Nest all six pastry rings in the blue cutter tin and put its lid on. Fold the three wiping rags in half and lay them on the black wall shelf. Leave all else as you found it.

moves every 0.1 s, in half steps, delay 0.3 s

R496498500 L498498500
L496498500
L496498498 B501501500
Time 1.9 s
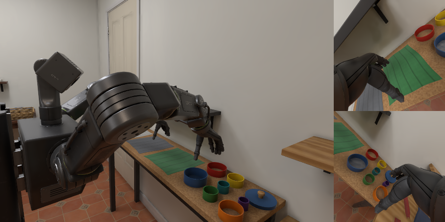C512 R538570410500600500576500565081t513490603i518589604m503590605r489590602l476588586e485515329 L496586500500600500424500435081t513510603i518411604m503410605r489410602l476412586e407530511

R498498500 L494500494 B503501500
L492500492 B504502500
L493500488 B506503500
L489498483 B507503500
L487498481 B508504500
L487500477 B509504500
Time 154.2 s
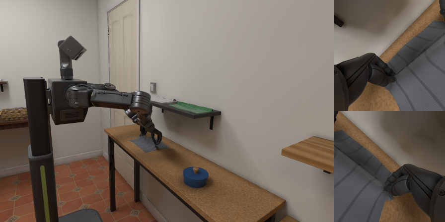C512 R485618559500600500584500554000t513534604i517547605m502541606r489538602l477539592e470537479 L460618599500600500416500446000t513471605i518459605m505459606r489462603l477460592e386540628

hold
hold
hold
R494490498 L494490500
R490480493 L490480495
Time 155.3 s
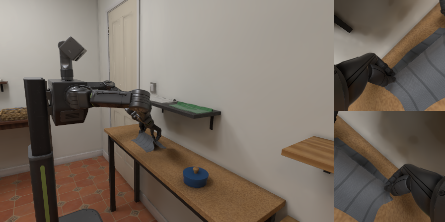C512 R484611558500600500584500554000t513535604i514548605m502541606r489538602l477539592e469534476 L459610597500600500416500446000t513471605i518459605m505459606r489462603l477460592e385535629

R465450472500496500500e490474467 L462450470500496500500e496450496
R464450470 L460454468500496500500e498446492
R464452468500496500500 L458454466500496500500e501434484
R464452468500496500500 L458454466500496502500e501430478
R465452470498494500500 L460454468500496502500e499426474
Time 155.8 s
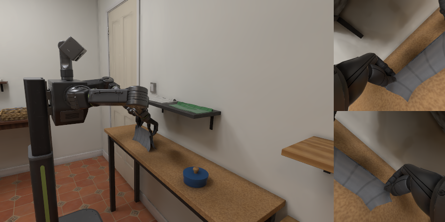C512 R478599553501600500583499555000t513536604i514548605m502541606r489538602l477539592e467528467 L452598592501600500417501445000t513471605i518459605m505459606r489462603l477460592e383524630

R469450472 L464452470e497426472
R477446477 L473448475e496426468
R485444479500498502500 L481444477500498500500e492428468
R493440484 L491440482e487438473
R499436486 L497436486e485452481
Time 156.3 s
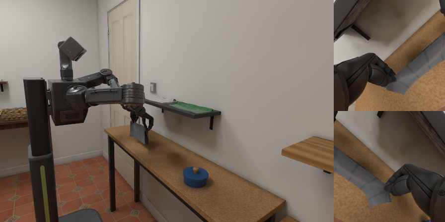C512 R471588546501600500582499558000t513536604i514548605m502540606r489538602l477539592e464525459 L444588585500600500418500443000t513471605i518459605m505459606r489462603l477460592e382509625

R503434488 L503432488
R505434490 L505432490
R505434490 L505432490
R505434490 L505432490e485468489
R505434488 L505432490e483458479
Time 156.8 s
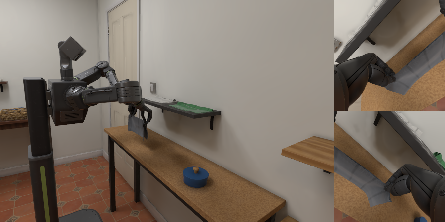C512 R470577543500600501581500558000t513536604i514548605m502540606r489538602l477539592e461522454 L443576581501600500419501442000t513471605i518459605m505459606r489462603l477460592e380499621

R505434488 L505432488e479452471
R507434488e488476491 L505430488e479456473
R507434490e486470491 L505430488e483468481
R505434490e484462493 L505430490e485474485
R504434492e484464493 L504432492e483470479
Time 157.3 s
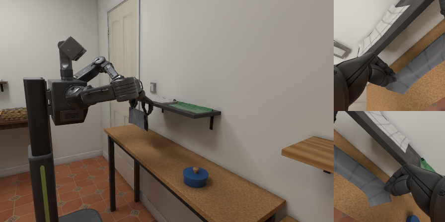C512 R472561540500600500581500558000t513536604i514548605m502540606r489538602l477539592e458518450 L445561579500600500419500442000t513471605i518459605m505459606r489462603l477460592e375489616

R504434492e486468495 L506434494e481464471
R506436492e486470497 L508436494500500500500e485468473
R510442495e488468501 L512442499e491480482
R514446501e491470510 L516450505
R518454509e495474514 L517458511
